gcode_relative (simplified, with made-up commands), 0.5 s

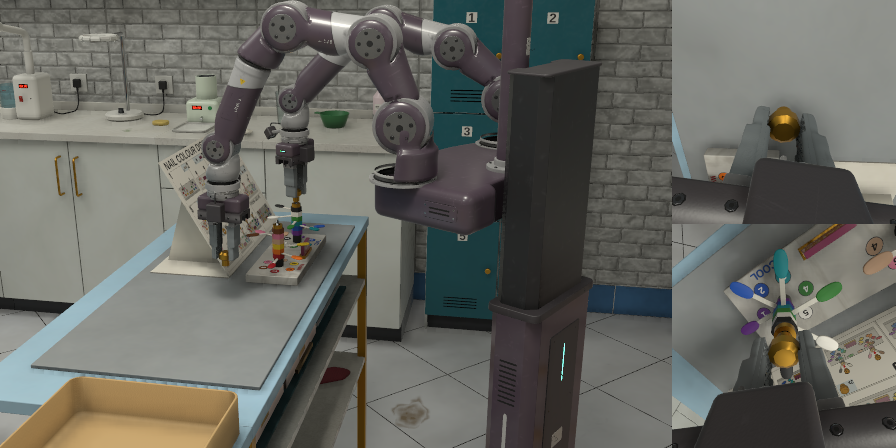R 502 32 163, 1 -1 -100, -13 99 -1, 27. L 379 369 125, 1 1 -100, 93 37 1, 27. Base. Camera -841 1406 698, 63 -71 -31, -75 -66 -1

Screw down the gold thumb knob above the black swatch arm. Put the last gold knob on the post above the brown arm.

T1 G91 G1 X0.0 Y0.0 Z0.0 A0.0 B0.0 C0.0 S20.7
T2 G91 G1 X24.0 Y-114.7 Z40.0 A-0.3 B0.0 C29.5 S20.7
